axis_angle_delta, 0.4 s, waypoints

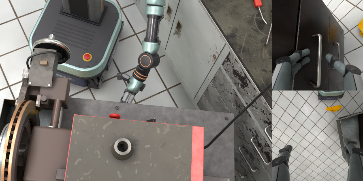R 656 -237 492, 0 0 -100, 0 100 0, 126, tips 0 -75 146, 12 74 147, -12 74 147. L 436 394 112, 69 -24 -68, -72 -17 -67, 40, tips 0 29 145, 12 -28 147, -12 -28 146. Camera 973 527 1675, -37 -6 -93, -31 95 7

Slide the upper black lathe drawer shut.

right position: 0.1 0.0 -0.1
left position: -3.5 -0.8 1.4; rotation: -0.55 0.82 -0.15 0.4; gripper: 8.7; thumb: 0.0 2.5 0.0; index: 0.0 -2.6 0.0; middle: 0.0 -3.3 -0.2
